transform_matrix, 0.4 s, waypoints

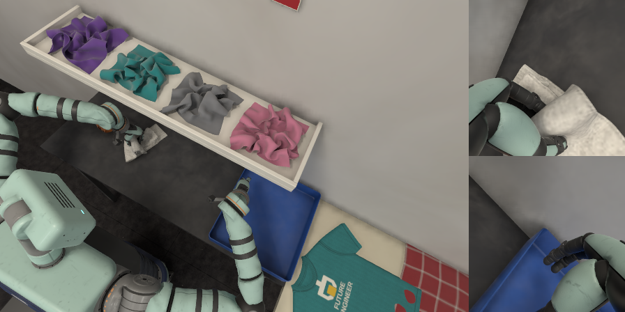R 556 -338 907, 9 0 -100, 100 -1 9, 68, tips 12 -1 105, 18 79 105, 3 79 105. L 550 136 849, -29 15 -95, -84 44 32, 12, tips 13 -27 104, 18 -51 105, 4 -52 105. Base. Camera 238 -366 1776, 45 11 -89, 45 -88 12
right matrix: 0.005 0.996 0.089 0.556 1.000 -0.005 0.004 -0.338 0.005 0.089 -0.996 0.907; gripper: 0.068; thumb: 0.012 -0.001 0.105; index: 0.018 0.079 0.105; middle: 0.003 0.079 0.105
left matrix: -0.463 -0.839 -0.285 0.550 -0.886 0.438 0.150 0.136 -0.001 0.322 -0.947 0.849; gripper: 0.012; thumb: 0.013 -0.027 0.104; index: 0.018 -0.051 0.105; middle: 0.004 -0.052 0.105
base: 0.000 0.000 0.000

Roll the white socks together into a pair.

right matrix: 0.005 0.996 0.089 0.556 1.000 -0.005 0.004 -0.338 0.005 0.089 -0.996 0.906; index: 0.018 0.080 0.105; middle: 0.003 0.080 0.105
left matrix: -0.479 -0.719 -0.504 0.545 -0.878 0.388 0.281 0.137 -0.006 0.576 -0.817 0.853; gripper: 0.008; thumb: 0.013 -0.028 0.104; index: 0.018 -0.049 0.105
